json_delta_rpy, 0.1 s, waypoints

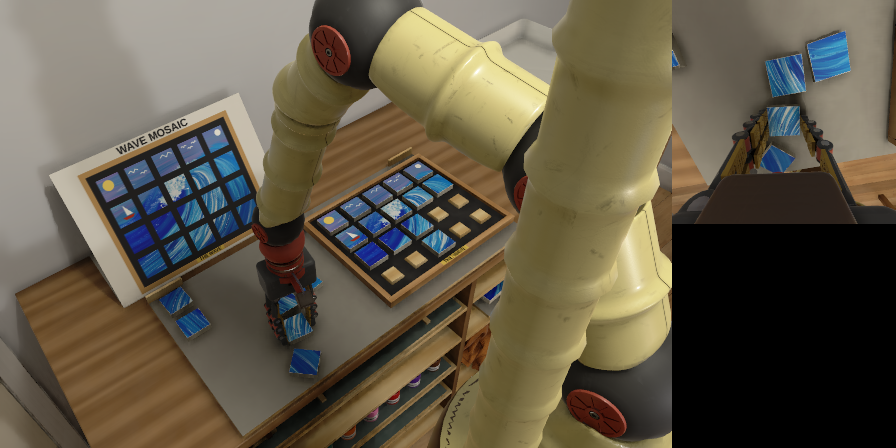R 488 241 38, 0 0 -100, 15 -99 0, 50. Base. Camera -160 341 940, 68 -20 -70, -33 -94 -5

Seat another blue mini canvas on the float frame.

{"arm": {"position": {"x": 0.0, "y": 0.0, "z": 20.0}, "rotation": {"roll": 0.1, "pitch": 0.3, "yaw": 0.0}, "grip": 0.35}, "base": {"forward": 0.3, "left": -0.9, "turn_left": 0.0}}
